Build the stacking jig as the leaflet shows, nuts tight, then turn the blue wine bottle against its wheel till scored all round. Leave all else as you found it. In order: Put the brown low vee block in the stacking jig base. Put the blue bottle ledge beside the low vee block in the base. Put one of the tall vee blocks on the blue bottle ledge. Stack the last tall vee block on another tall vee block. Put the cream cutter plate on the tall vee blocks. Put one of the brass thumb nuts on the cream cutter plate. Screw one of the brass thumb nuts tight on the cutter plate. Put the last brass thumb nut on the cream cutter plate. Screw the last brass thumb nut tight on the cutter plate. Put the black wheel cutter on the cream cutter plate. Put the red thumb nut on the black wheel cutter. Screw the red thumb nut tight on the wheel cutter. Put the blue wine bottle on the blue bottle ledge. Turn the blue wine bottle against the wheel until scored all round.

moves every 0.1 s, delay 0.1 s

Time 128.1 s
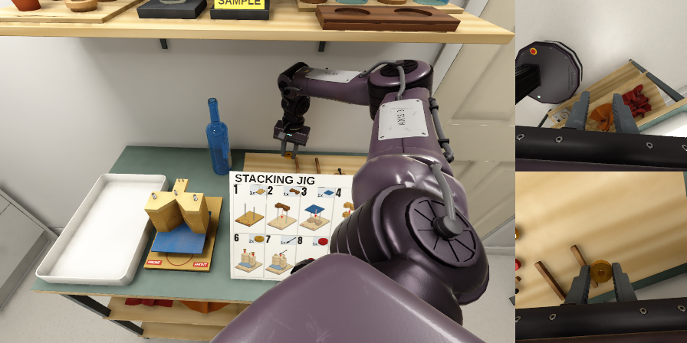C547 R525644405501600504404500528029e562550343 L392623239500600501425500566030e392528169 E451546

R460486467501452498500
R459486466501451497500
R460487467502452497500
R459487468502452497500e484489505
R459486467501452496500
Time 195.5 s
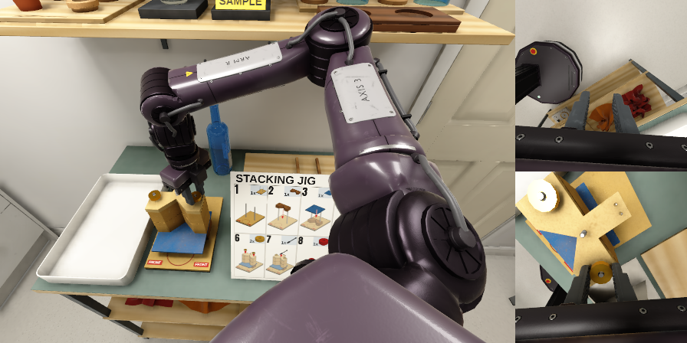C547 R460623342500600500561500580029e531533346 L392624239500600501425500566030e392528169 E451546

R501500500500534500500
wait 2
R501499500500500500500
R501499500500500500510
R501499500500500500509
hold
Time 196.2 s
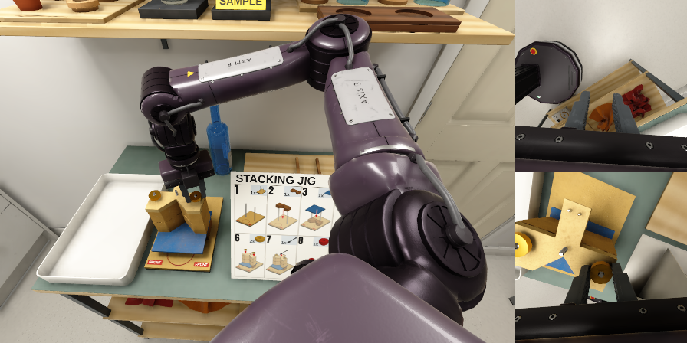C547 R460623342500600500592500539029e531535346 L392624239500600501425500566030e392528169 E451546

hold
hold
hold
R501500498500496500500
R501500498500476500500e496494498
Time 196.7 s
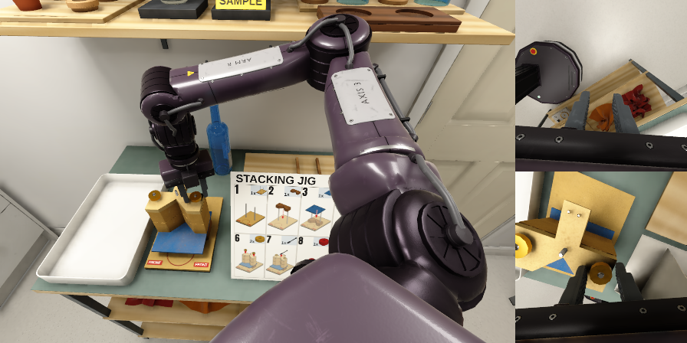C547 R460623342500600500592500540038e531535346 L392624239500600501425500566030e392528169 E451546

R501499499500454500500
R501498499500444500500
R501499499500443500500e496492498
R501500500500443500500
R501500500500443500500
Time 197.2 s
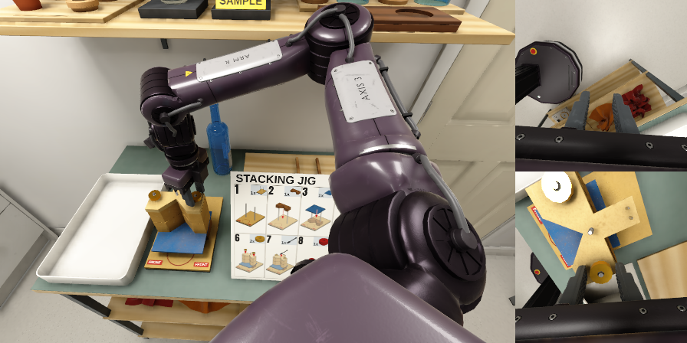C547 R460623342500600500526500597038e531532345 L392623239500600501425500566030e392528169 E451546

R501500499500442500500e496492497
R501499499500443500500
R501498499500443501500e496490496
R501499499500443501500
R501500500501443500500
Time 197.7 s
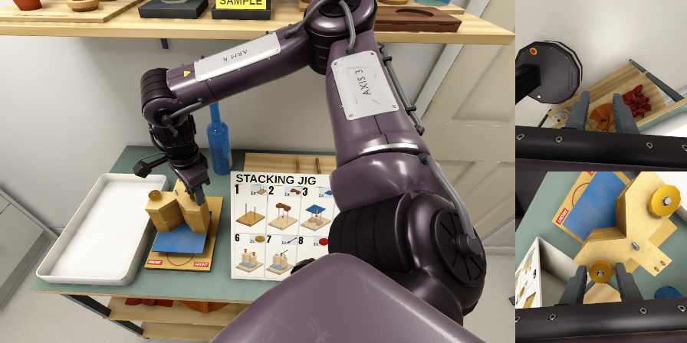C547 R460622342500600499426500568038e530527344 L392623239500600501425500566030e392528169 E451546

R501500500501443500500e496501500
R501499499500443500500
R501499499500443500500e498503501
R501499499500442500500
R502500499500443500500
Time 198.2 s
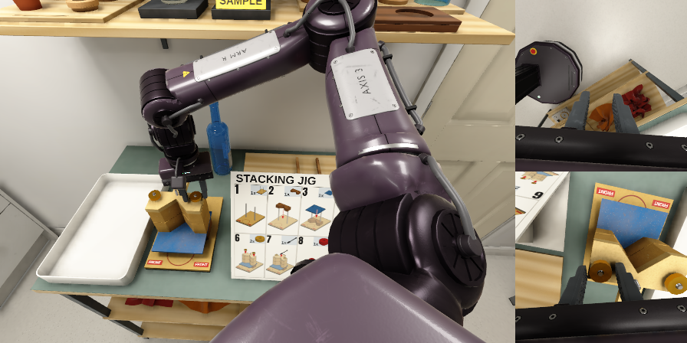C547 R460622342500600500406500466038e529526343 L392623239500600501425500566030e392528169 E451546

R501499499500443501500e498501500
R501499499500443500500
R501500500500443500500e497503501
R501500500500443500500
R501500500500443500500
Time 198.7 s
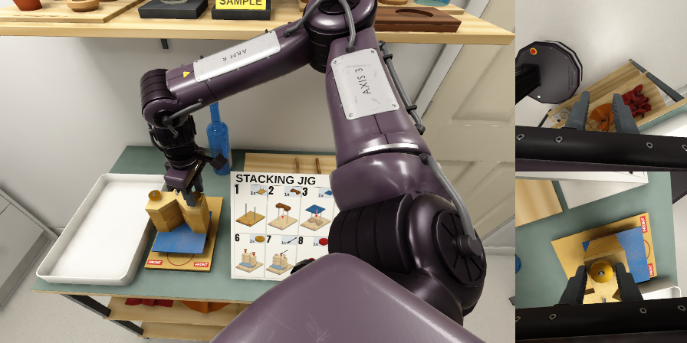C547 R460623342500600500487500401038e529526343 L392623239500600501425500566030e392528169 E451546

R500498499500442500500e498501500
R501499499500442500500
R501500499500443500500
R501499499500443500500e498502501
R501499499500446500500
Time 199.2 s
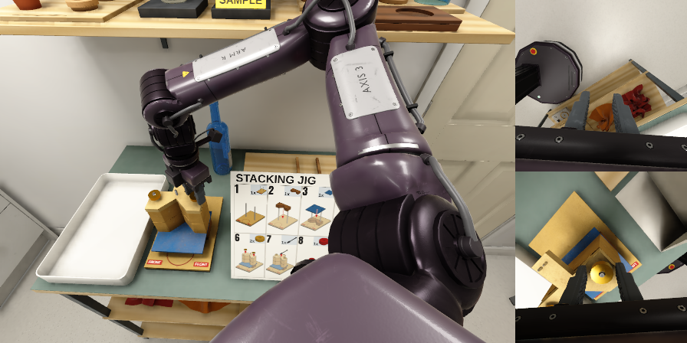C547 R460622342500600500582500443038e529525343 L392623239500600501425500566030e392528169 E451546

R501500500500459500500
R501499499500473500500
R501499499500481500500
R501499499500482500500
R501499499500482500500e495492496
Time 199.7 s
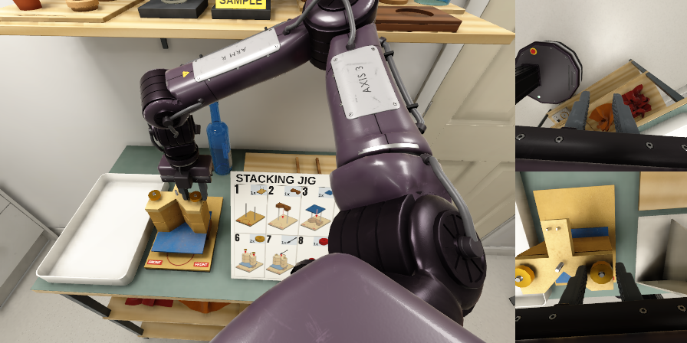C547 R460622342500600500600500502038e529524343 L392623239500600501425500566030e392528169 E451546

R501500499500483500500e487473486
R501499500500488500500e486471484
hold
hold
hold
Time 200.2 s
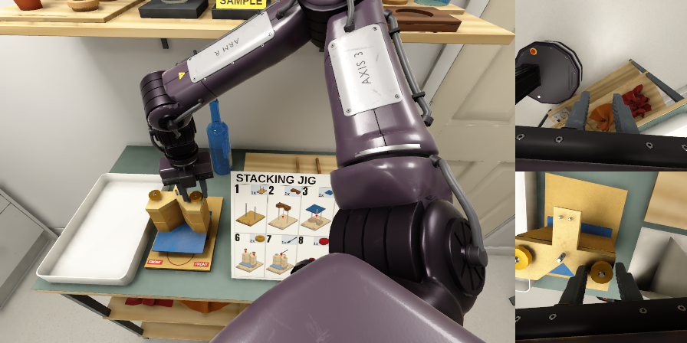C547 R460622343500600500597500523038e526515338 L392623239500600501425500566030e392528169 E451546

hold
hold
R501499499500500500480
hold
hold
hold
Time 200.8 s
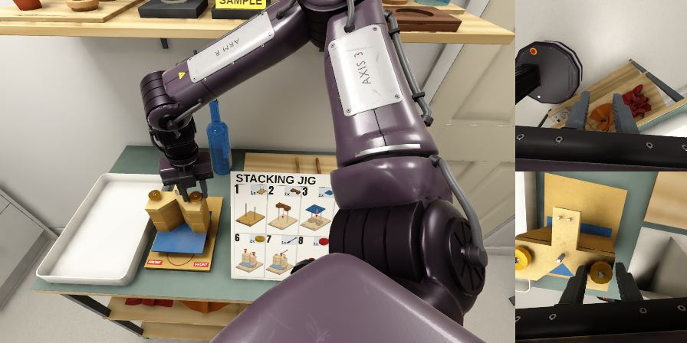C547 R460622342500600500597500523032e526515338 L392623239500600501425500566030e392528169 E451546

hold
hold
R501500499500509500500e500508505
R500500499500531500500e507528515
R501500500500550501500e509534517
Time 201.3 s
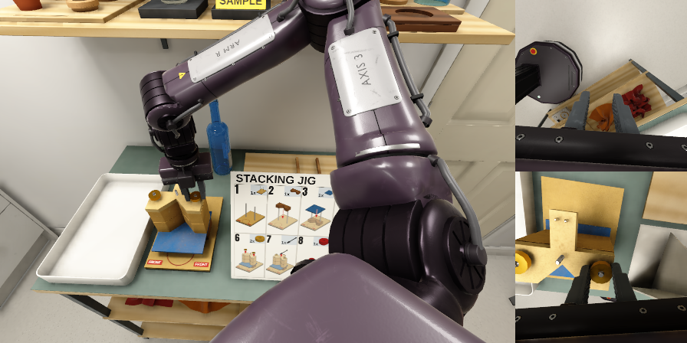C547 R460622342501600500599499511027e526517339 L392623239500600501425500566030e392528169 E451546

R501500500500557501500
R501500500500558501500
R500500500500558500500
R500500500500557500500e499507502
R500500500500557500500
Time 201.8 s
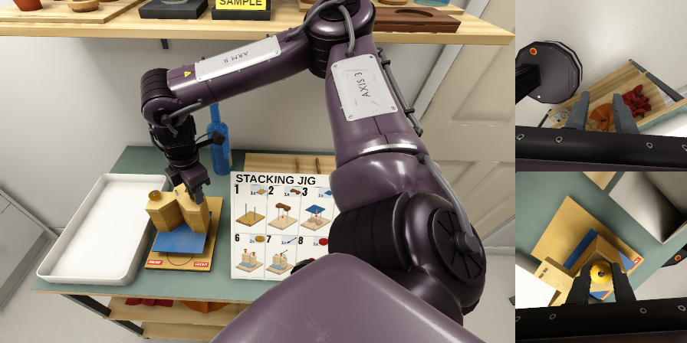C547 R460623342500600500558499418027e530528344 L392624239500600501425500566030e392528169 E451546

R500500500501558500500e499505502
R500500500501558500500
R500500500500557500500
R500500500500557500500e499506502
R500500500501557500500e497501500
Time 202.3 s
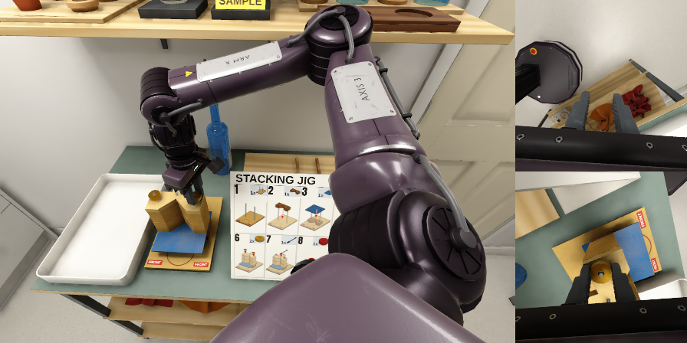C547 R460623342500600500454500411027e531532346 L392623239500600501425500566030e392528169 E451546

R501500501501557500500e497498499
R501500501501558500500
R501500501501558500500e498503501
R501500501500558500500e497497499
R501500501500557500500
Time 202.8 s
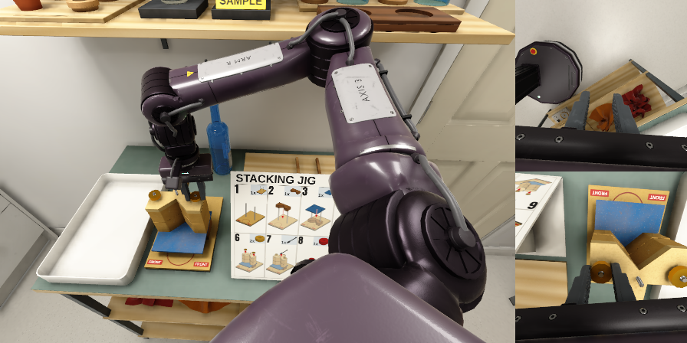C547 R460623342500600500400500500027e531533346 L392623239500600501425500566030e392528169 E451546

R501500501501557500500e497501500
R501500501500558500500e497501500
R501500501500558500500e497500500
R501500500500557499500e495496499
R501500500500557499500
